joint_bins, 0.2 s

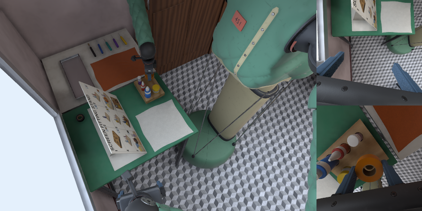R joints 70 73 -124 133 43 -59 101, 373 -353 897, 0 0 -100, -42 -91 0, 55. L joints 47 50 -44 109 88 -95 -57, 714 244 1181, -10 -39 -92, -97 26 0, 110. Torso joints 923. Base. Camera 701 336 1880, -24 -42 -87, -87 49 0

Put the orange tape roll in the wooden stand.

117 125 135 122 124 131 128 106 128 128 128 128 128 128 128 255 128 128 128 128
